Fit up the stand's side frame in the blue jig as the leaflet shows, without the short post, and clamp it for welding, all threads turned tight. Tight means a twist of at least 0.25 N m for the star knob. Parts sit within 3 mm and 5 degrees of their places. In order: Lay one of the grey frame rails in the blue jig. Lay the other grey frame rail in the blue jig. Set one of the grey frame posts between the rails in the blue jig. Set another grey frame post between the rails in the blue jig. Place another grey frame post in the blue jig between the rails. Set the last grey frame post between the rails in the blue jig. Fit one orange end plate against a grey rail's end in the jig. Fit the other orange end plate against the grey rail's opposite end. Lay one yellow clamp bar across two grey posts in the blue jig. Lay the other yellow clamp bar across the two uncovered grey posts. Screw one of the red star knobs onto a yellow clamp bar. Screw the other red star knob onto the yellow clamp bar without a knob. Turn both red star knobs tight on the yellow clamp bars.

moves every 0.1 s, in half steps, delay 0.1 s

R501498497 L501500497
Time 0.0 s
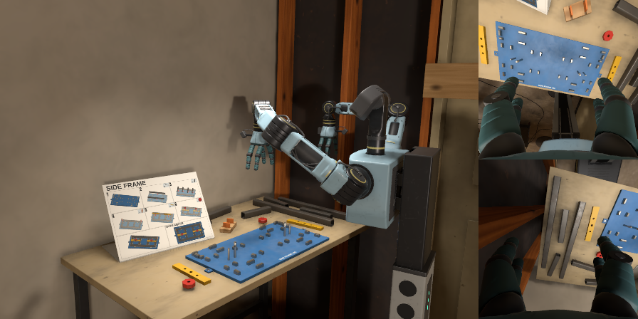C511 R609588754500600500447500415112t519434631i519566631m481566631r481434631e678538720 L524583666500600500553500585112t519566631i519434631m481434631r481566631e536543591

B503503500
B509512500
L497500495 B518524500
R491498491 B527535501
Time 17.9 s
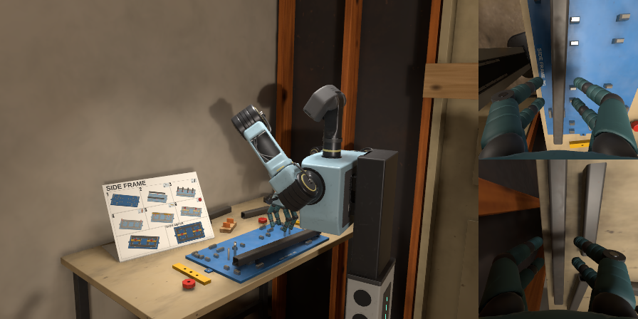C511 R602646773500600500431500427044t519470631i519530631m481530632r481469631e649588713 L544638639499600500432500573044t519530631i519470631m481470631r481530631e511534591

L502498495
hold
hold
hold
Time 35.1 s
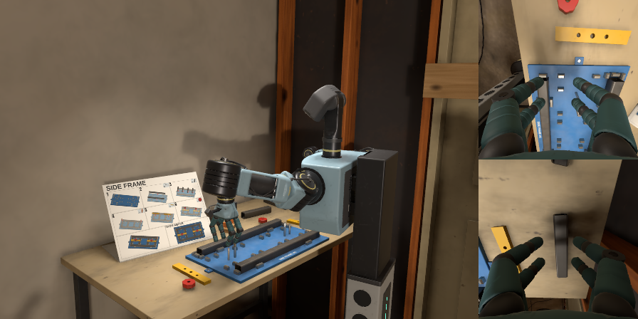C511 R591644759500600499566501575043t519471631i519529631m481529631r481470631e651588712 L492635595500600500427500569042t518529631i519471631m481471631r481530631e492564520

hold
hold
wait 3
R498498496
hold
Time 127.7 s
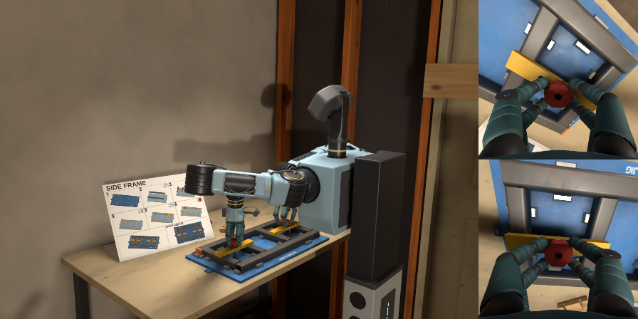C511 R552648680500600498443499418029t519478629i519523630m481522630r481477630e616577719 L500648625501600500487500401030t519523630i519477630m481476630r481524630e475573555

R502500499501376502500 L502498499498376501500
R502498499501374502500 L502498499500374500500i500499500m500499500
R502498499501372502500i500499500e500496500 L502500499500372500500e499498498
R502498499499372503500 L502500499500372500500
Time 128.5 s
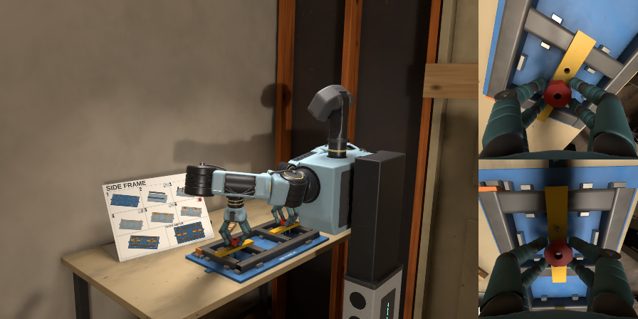C511 R552648680500600498578499437029t519478629i519523631m481523631r481477630e616577719 L500648625501600500598499481031t519523630i519476630m481475631r481524630e475574555

R502498499501372502500m500499500 L502500499500374500500t500502501i500498500r500501500
R502498499499372503500 L502500499500374500500t500502501r500501501e500498500
R502500499499372503500 L502498499500372500500m500499501
R502500499499374503500e500496500 L502498499500372500500r500501501
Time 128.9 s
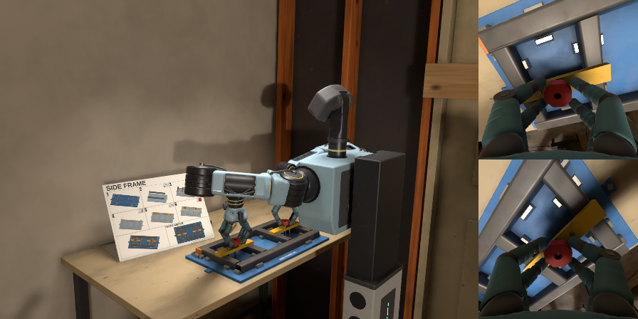C511 R552648680500600499599500511029t519478629i519523630m481522631r481476630e616577719 L500648625501600500583500556035t519525631i519474631m481475631r481525630e475574555

R502500499501374502500 L502500499498372501500t500501500
R502498499501372502500 L502500499498372501500
R502498499501372502500 L502500499498372501500
R502498499499372503500 L502498499501372502500e501498502
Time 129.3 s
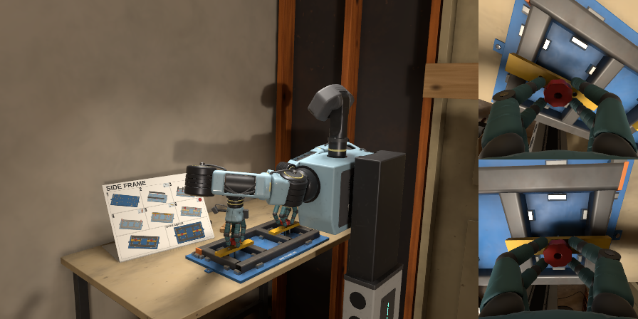C511 R552648680500600499562501578029t519478629i519523630m481522631r481476630e616576719 L500648625501600499518500598036t519526631i519474631m481474631r481526631e475574555

R502498499499374503500e503496501 L504498498501374502500
R502500499499374503500 L504498498500374500500
R502500499501372502500 L502500499498372501500
R502500499501372502500 L501500497498372501500
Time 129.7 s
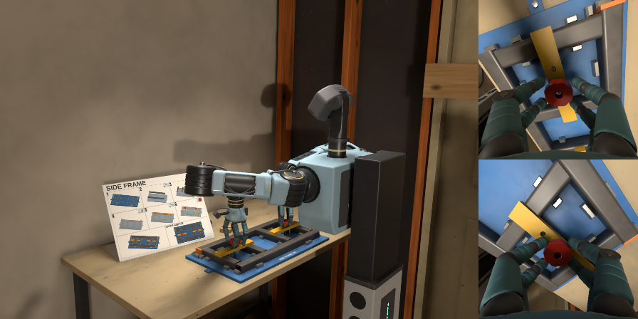C511 R552648680500600499498501600029t519478629i519523630m481522631r481476630e616576719 L500648625500600500451500587037t519526631i519474631m481474631r481526631e475574555

R502498499501372502500e500496500 L502500499498372501500e499500503
R502498499499374503500 L502500499500372500500
R502498499499372503500t500497502i500498501m500501501r500501501 L502498499500372500500t500497501i500502501m500505500r500496500
R503500501500372500500i500496501r500503501 L502498499500372500500t500496501i500504501m500506500r500495500e500498500
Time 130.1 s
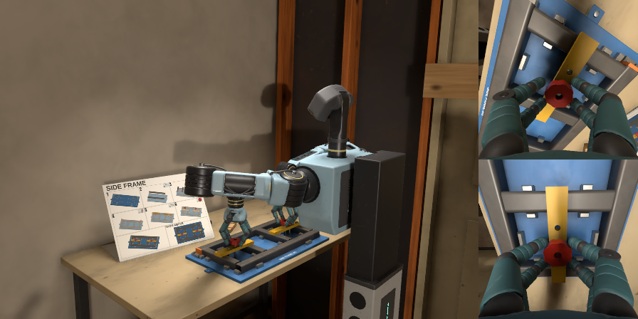C511 R552648680500600499421500562029t519478629i519523630m481522631r481476630e616576719 L500648625500600499401500517037t519526631i519474631m481474631r481526631e475574555

R502500499501376502500 L502500499500376500500t500495500m500506500r500495500
R502500499500408500500i500500499r500504500 L502500499500408500500t500494500i500505500m500506500r500495500
R502500499500450500500i500500499r500505500 L502500499500450500500t500494500i500506500m500501500r500500499
Rt500503499i500495498m500496499r500503499 Lt500499500i500506500r500501500
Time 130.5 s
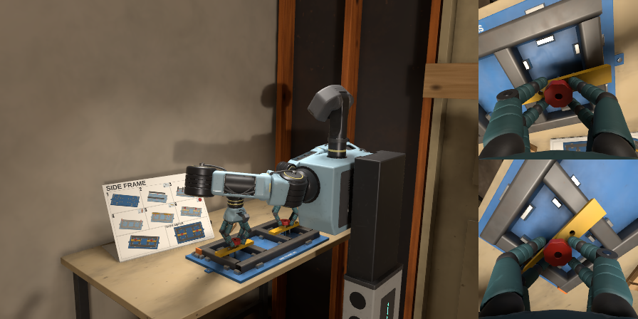C511 R552648680500600499400500493031t519474631i519522632m481523631r481478631e616576719 L500648625500600500415500447028t519522631i519477631m481479632r481522631e475574555

Rt500513496i500479493m500481493r500517494 Lt500496499i500504499m500506498r500495499
R502498499t500522492i500466485m500468485r500530485 Lt500487495i500517493m500521492r500480493
R502498499500504500500t500524490i500462479m500465481r500536480 L502498499500504500500t500480491i500527487m500530486r500470487
R504498498500536500500e500494500 L504498498500536500500t500480491i500528486m500530485r500470486
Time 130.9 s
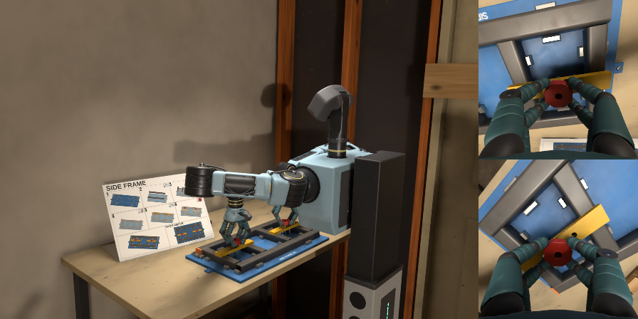C511 R552648680500600499401500486024t519479630i519519631m481518630r481481631e616576719 L500648625501600500420500440023t519520631i519480631m481480631r481521631e475574555

R504498498500578500500t499521491m500469483r500535480 L504498498500578500500t499479490i500530484m500533483r500468484
R504498498500610500500 L504498498500610500500t499480491r500469484
R504498498500624500500r500534481 L504498498500624500500t499478489i500533481m500535480r500466481e500496504
R502498499499626498500e500498500 L504498498500628500500t499477489i500534481m500536479r500464480
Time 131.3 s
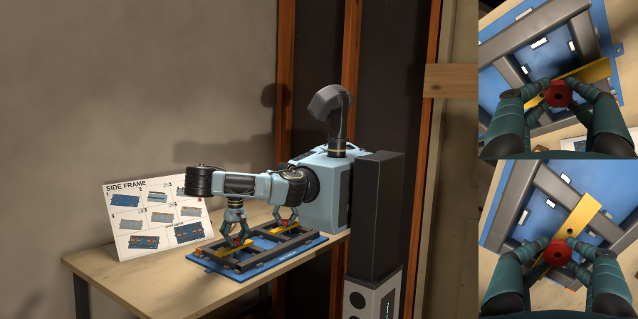C511 R552648680500600499403500524022t520480630i519518631m481517630r481481630e616576719 L500649625501600500403501474020t520518630i519482630m481482631r481519631e475575555

R502498499499628498500 L504496498500628500500
R501498497501628497500 L504496498500628500500
R501498497501628497500 L504498498500628500500
R501498497499628498500 L504498498500628500500e499498503
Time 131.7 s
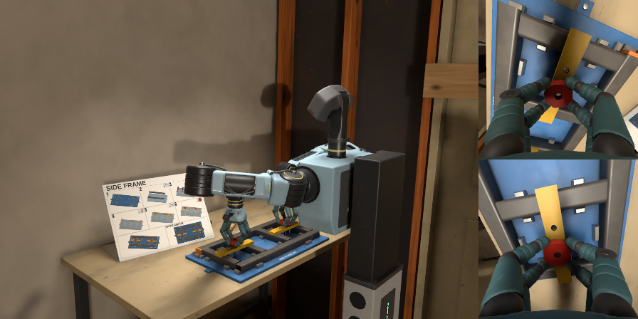C511 R552649680500600499448501586022t520480630i519518630m481517630r481481630e616576719 L500649625500600500414501551019t520517630i519482630m481482631r481519631e475574555

R501498497500628500500 L504496498502628499500
R499496498500628500500e500496500 L504496498502628499500
R499496498501628497500 L504498498500628500500
R500498500499628498500 L504498498500628500500e499496503
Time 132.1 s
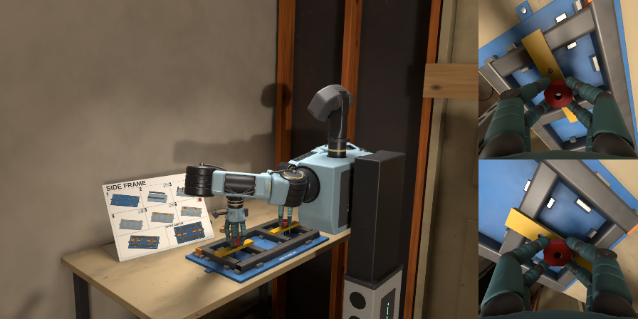C511 R552649680500600499524501597022t520480630i519518630m481517630r481481630e616576719 L500649625501600500475500597019t520517630i519482630m481483631r481519630e475574555

R500498500499628498500 L504496498500628500500
R498498501500628500500 L504496498502628499500
R498498501499628498500 L504498498502628499500
R498496501499628498500e497498499 L504498498500628500500e500496504
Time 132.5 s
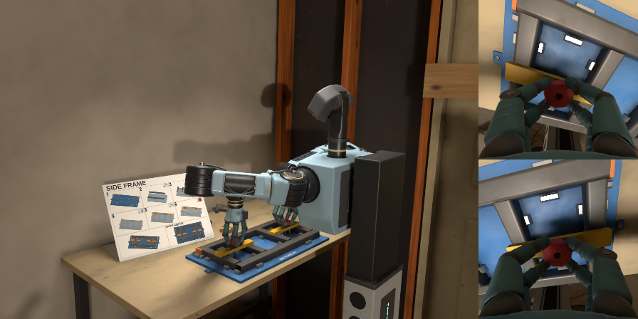C511 R552649680500600499586501551022t520480630i519518630m481517630r481481630e616577719 L500649625500600500551500586019t520517630i519482630m481483631r481519630e475574555

R499498503499628498500 L504498498500628500500
R499498503501626497500 L504496498500628500500
R499498503501628497500 L504496498502628499500
R501498502500628500500e500498500 L504498498500628500500e501496502
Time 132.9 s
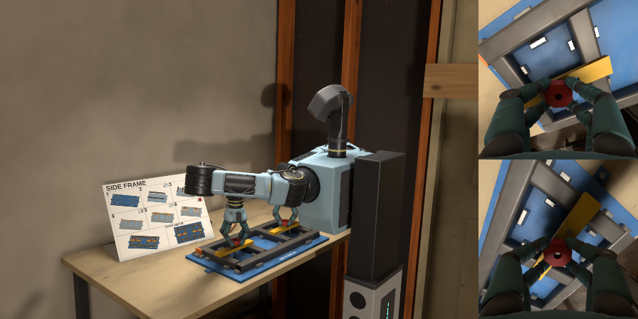C511 R552649680500600499597500475022t520481629i519518630m481517630r481481630e616577719 L500649625500600500597500524019t520517630i519482630m481482631r481518630e475574555

R501498502500628500500 L504498498500628500500
R502498504500628500500 L504498498500628500500i501534480m501536479r501465479
R502498504499628498500 L504496498499628498500
R502498504499628498500e500498500 L504496498499628498500e500498500
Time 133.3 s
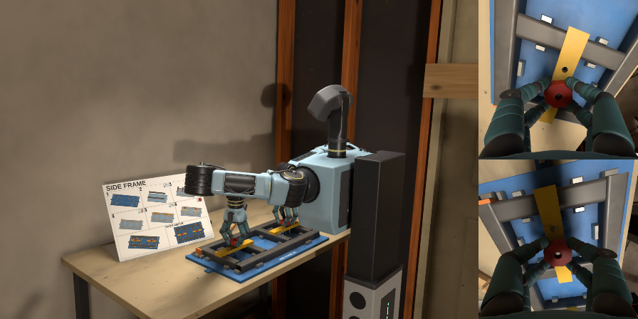C511 R552649680500600499551499414022t520481629i519518630m481517630r481482630e616577719 L500649625500600500585500448019t520517630i519482630m481482631r481518630e475574555

R504498503499628498500t499517493i501468483m501473486r501530484 L504498498499628498500t499481492i501530484m501531483r501469484
R503498501501628497500t500507498i500486495m500488496r500513495 L504498498500628500500t499492497i500513495m500514495r500486495
R503498501501624497500t500499500i500501500m500501500r500499500 L504498498500626500500t500501500i500499500m500499500r500501500e499496498
R503498501500592500500t500497500i500503500m500503500r500497500 L504498498500592500500t500503500i500497500m500497500r500503500
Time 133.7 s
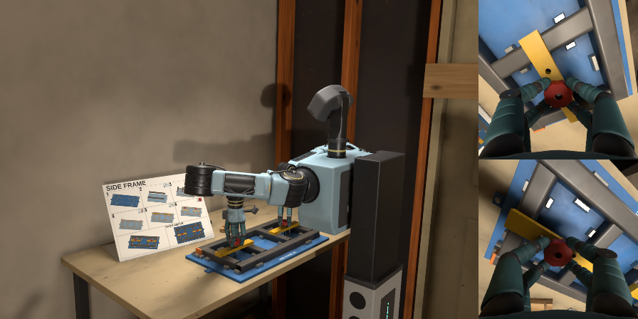C511 R552649680500600499474499403022t520480629i519519631m481517630r481481630e616577719 L500649625500600500523500403020t520517630i519482630m481482631r481519631e475574555

R503498501500550500500t500496500i500504500m500504500r500496500 L504498498499550498500t500504500i500496500m500496500r500504500
Lt499507500i500494500m500493500r500506500
Lt499507501i500494500m500493500r500506500
Rt500501500 Lt499504501i500496500m500494500r500504500
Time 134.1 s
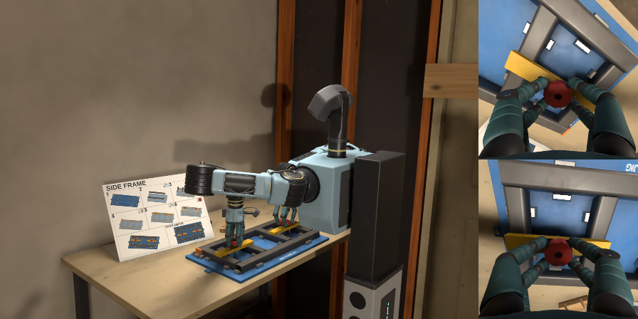C511 R552649680500600499438499422031t520476630i519523631m481522631r481478631e616577719 L500649625501600500482500402029t520522630i519477631m481477631r481523631e475573555

R502498499500496500500 L502498499501496502500i500499500m500498500
R502498499500464500500 L502498499501464502500
R502498499501420502500 L502498499500420500500m500501500
R504500498499388503500e499496498 L502498499500386500500
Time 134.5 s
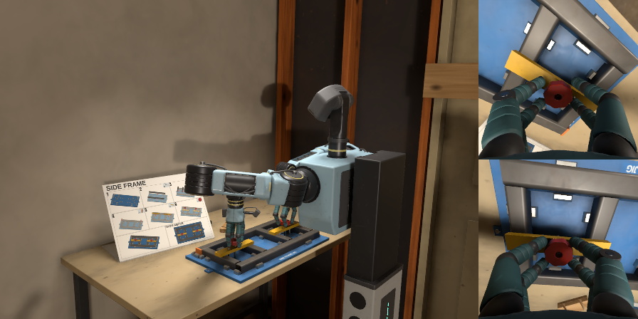C511 R552648680500600499439499421031t520477630i519524631m481522631r481477631e616577719 L500649625500600500483500401037t519526631i519473631m481472631r481527631e475573555

R504500498499374503500 L502498499500372500500m500501500e500496500
R502500499501372502500 L502498499500370500500
R502498499501370502500 L502498499500370500500
R502498499501370502500 L502500499498368501500
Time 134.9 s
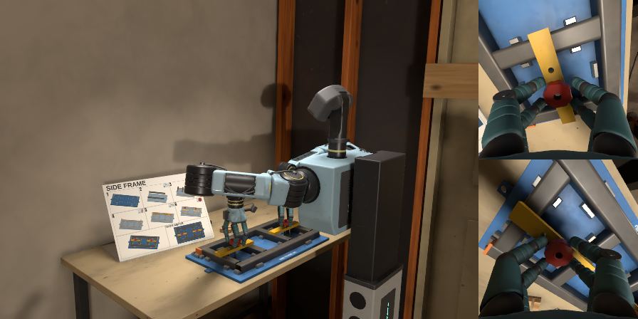C511 R552648680500600498511499401031t520477630i519524631m481523631r481477631e616576719 L500648625501600500557500418037t519526631i519473631m481473631r481527631e475573555

R502498499501370502500 L502500499498368501500e499500503
R502498499501372502500m500499499 L502500499498368501500
R502500499499370503500e500496500 L502498499501370502500
R502498499499370503500 L502498499501370502500
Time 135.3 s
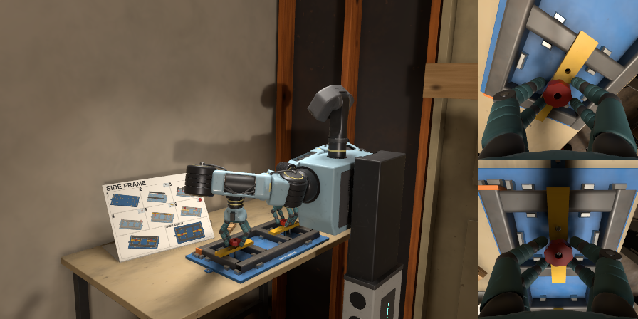C511 R552648680500600499579499439031t520477630i519524631m481523631r481477631e616577719 L500649625501600499599499485037t519526631i519473631m481473631r481527631e475574555

R503498501501370502500 L502498499501370502500
R503498501501372502500 L502500499500368500500e500496500
R503500501501372502500m500499500 L502498499500368500500
R502500499499370503500e500498500 L502498499498370501500
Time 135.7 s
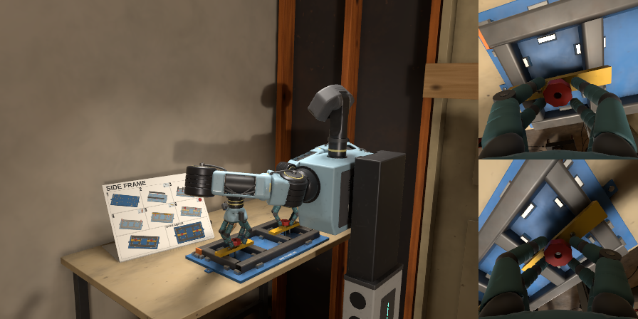C511 R552648680500600499599500515031t520477630i519524631m481522630r481477631e616576719 L500649625500600500579500561037t519526631i519473631m481473631r481527631e475574555

R502500499499370503500 L502498499498370501500
R502498499499370503500 L502500499498370501500
R502498499501370502500 L502500499500368500500
R502498499501370502500e497498499 L502498499500368500500
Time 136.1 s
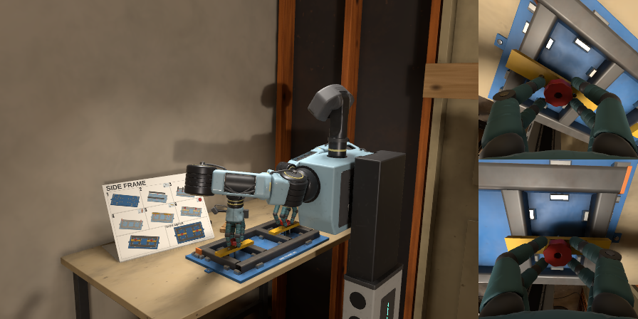C511 R552648680500600498558501581031t520477630i519524631m481522630r481476631e616576719 L500648625500600499510501600037t519526631i519473631m481473631r481527631e475574555

R502500499501370502500 L502498499500368500500e501496502
R502500499499372503500 L502498499498370501500
R502498499499372503500m500501500 L502498499498370501500
R502498499499370503500e503496501 L502498499498370501500
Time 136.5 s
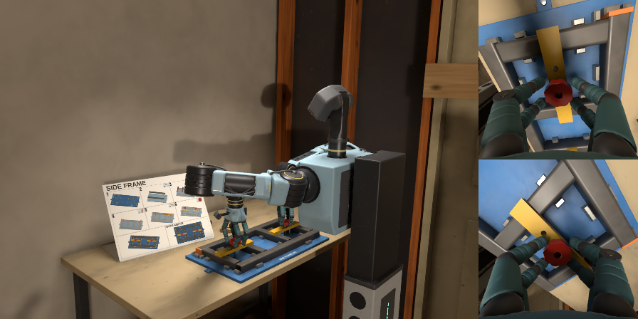C511 R552648680500600499482501598031t520477630i519524631m481522630r481476631e616576719 L500648625501600500434501575037t519526631i519473631m481473631r481527631e475574555

R502498499501370502500 L502500499501368502500
R502500499501370502500 L502500499501368502500
R502500499501370502500t499501501i500497500m500499501r500502500 L502500499500370500500t500496500i500503500m500504500r500497500e499500498
R502500499501370502500t499502501i500495500m500497501r500504500 L502498499500370500500t500495500i500504500m500505500r500495500
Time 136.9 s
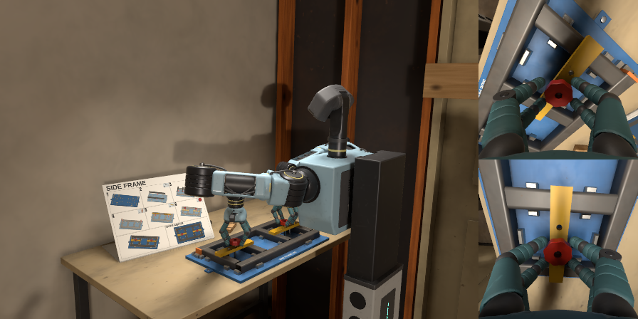C511 R552648680500600499423500564031t520477630i519524631m481522630r481476631e616576719 L500648625500600500401500515037t519526631i519473631m481473631r481527631e475574555

R502498499500374500500 L502498499500372500500t500495500i500504500m500505500
R502498499500408500500t499498501i500495500m500496501r500504501 L502498499500406500500t500495500i500504500m500505500r500496500
R502498499500450500500t499501500i500497499m500497499r500502500 L502500499500448500500t500497500i500504500m500505500r500501500
Rt500511496i500482493m500483493r500516494 Lt499500500i500504500m500501500r500501500
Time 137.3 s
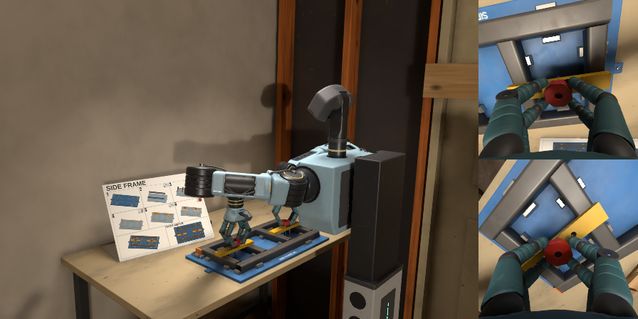C511 R552648680500600499401500485028t519478631i519522631m481521631r481479631e616576719 L500648625500600500424500435028t519521631i519477631m481477631r481523631e475575555

Rt500519493i500473488m500473488r500527488 Li500504500
Lt500491497i500510497m500513496r500488497
R502498499500504500500t500519492i500470485m500471485r500529485e500490500 L502498499500504500500t500482493i500521491m500525490r500476491
R502498499500536500500t499515494i500474488m500476489r500524489 L501498497500538500500t500480492i500524489m500528487r500472489e500494500
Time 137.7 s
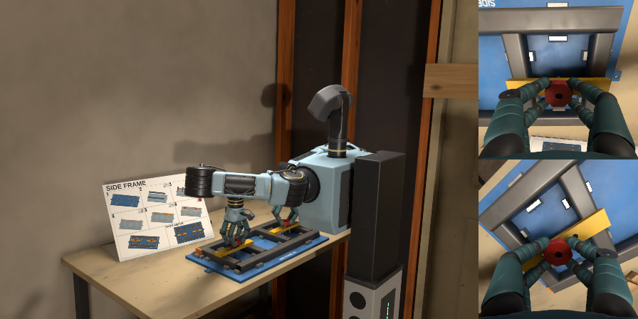C511 R552648680500600499403500477023t519481630i519519631m481518630r481482630e616576719 L500648625500600500429500429026t518522631i519480631m481478632r481524631e475575555

R502498499500578500500 L502498499500580500500i500524489r500475489
R502498499499612498500 L504498498500614500500i500525488m500527487r500475489
R502498499499626498500t499517493i500471486m500473486r500527486 L504498498500628500500t499481492i500528486m500530485r500472487
R502498499499630498500t499520492i500468484m500470484r500530484 L502498499500630500500t499478490i500531483m500533482r500469484e500496504
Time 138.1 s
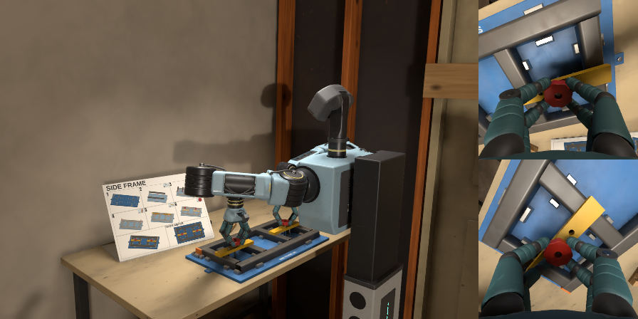C511 R552648680500600499401500516022t519481630i519519630m481518630r481482630e616575719 L500649625500600500408500462020t519518630i519482630m481481631r481520630e475575555

R502498499502630499500t500522490i500466481m500467481r500533481 L502498499500632500500t499477489i500533481m500535480r500466482
R502498499501630497500 L504498498500632500500
R502498499499630498500e500498500 L504498498500632500500
R500498500499630498500 L504498498500632500500
